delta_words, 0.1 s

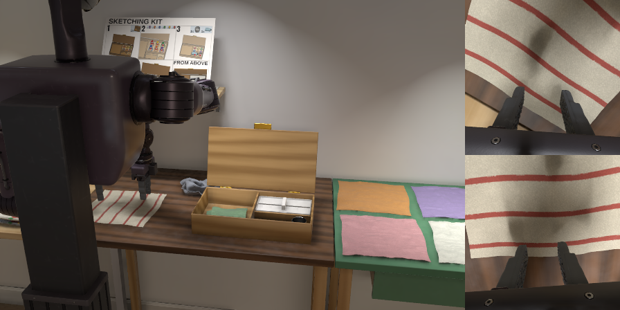R -311 749 1563, 0 100 0, 18 0 98, 36. L -472 753 1575, 3 99 11, 28 10 -96, 44. Base. Camera 814, 0 36 93, 100 1 0

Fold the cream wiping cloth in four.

R left 6 down 11 away 5 tipaway 0 L left 3 down 1 away 9 tipnear 2 cw 8 tipleft 2 close 3 B500500500
